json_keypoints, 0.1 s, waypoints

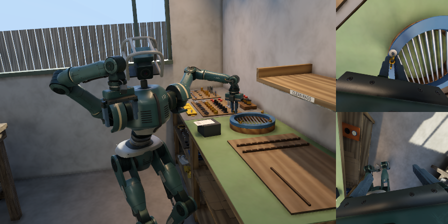R 383 -323 315, 0 0 -100, 0 -100 0, 110. L 137 616 89, 1 0 -100, 97 24 1, 15. Base. Camera 1287 -749 623, -78 56 -28, 59 80 -7
{"right": {"points": [383.2, -322.6, 434.9, 383.3, -257.7, 314.9, 383.2, -387.7, 314.9]}, "left": {"points": [135.8, 615.2, 209.0, 153.6, 620.0, 89.1, 119.8, 611.6, 88.8]}, "base": [0.0, 0.0, 0.000]}

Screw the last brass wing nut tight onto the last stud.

{"right": {"points": [383.5, -322.8, 434.5, 383.6, -257.8, 314.5, 383.5, -387.8, 314.5]}, "left": {"points": [132.8, 624.5, 204.1, 143.7, 628.0, 84.2, 124.3, 623.3, 84.0]}, "base": [-0.4, 0.3, 0.000]}
